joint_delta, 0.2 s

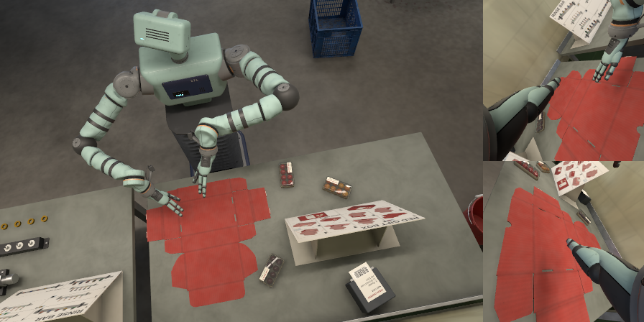R joints 50 60 -45 108 88 -73 28, 497 -186 875, -7 -6 -100, 70 71 -9, 26, tips 46 87 63, 22 121 81, 3 129 85. L joints 105 51 -82 116 92 -82 98, 477 24 1027, -3 2 -100, -94 35 3, 24, tips 47 -87 63, 22 -118 84, 3 -128 86. Torso joints 233. Base. Camera 971 171 2096, -44 -1 -90, 16 98 -9

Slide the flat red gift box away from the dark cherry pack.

R509445494377551526299499i500500500m500500500 L394533511482428601307501t500500500i501497497m500500500 B500500500
